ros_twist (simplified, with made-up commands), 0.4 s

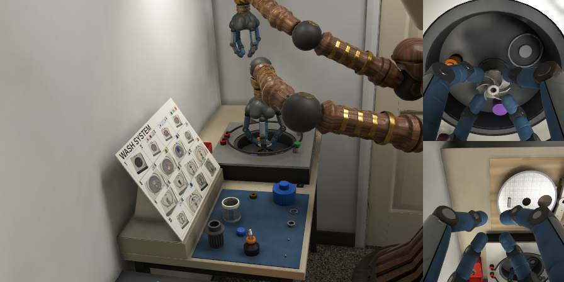R 736 -478 1168, 0 0 -100, -62 78 0, 33, tips 0 -26 179, 27 0 179, 0 26 179, -27 0 179. L 637 -46 938, 0 0 -100, -100 0 0, 45, tips 0 32 178, 32 0 178, 0 -33 178, -33 0 178. Camera 507 1494 1679, 19 -88 -43, -98 -17 -10

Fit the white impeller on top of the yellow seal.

right_twist: {linear: {x: 0.000, y: 0.000, z: 0.000}, angular: {x: 0.00, y: 0.00, z: 0.00}}
right_gripper: {position: 0.033}
right_thumb: {thumb_x: 0.000, thumb_y: 0.000, thumb_z: 0.000}
right_index: {index_x: 0.000, index_y: 0.000, index_z: 0.000}
right_middle: {middle_x: 0.000, middle_y: 0.000, middle_z: 0.000}
right_ring: {ring_x: 0.000, ring_y: 0.000, ring_z: 0.000}
left_twist: {linear: {x: 0.000, y: -0.001, z: -0.024}, angular: {x: 0.00, y: 0.00, z: 0.00}}
left_gripper: {position: 0.031}
left_thumb: {thumb_x: 0.000, thumb_y: 0.000, thumb_z: 0.000}
left_index: {index_x: 0.000, index_y: 0.000, index_z: 0.000}
left_middle: {middle_x: 0.000, middle_y: 0.000, middle_z: 0.000}
left_ring: {ring_x: 0.000, ring_y: 0.000, ring_z: 0.000}
